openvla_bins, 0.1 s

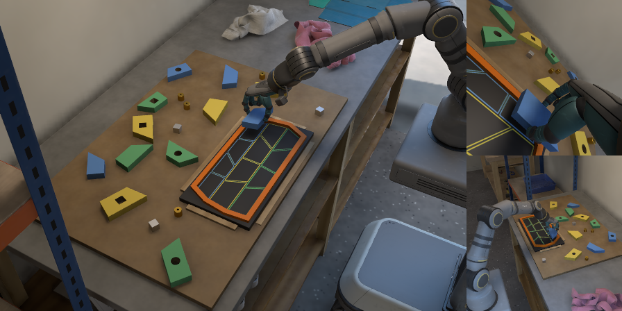R 61 -107 1389, 0 73 69, -85 -36 38, 24, tips 13 14 105, 13 63 105, 5 38 53. Base. Camera 1798, 1 -72 -69

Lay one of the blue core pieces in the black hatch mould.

127 129 128 128 127 127 27 128 128 128 128 128 128 128 128 128 128 128 128
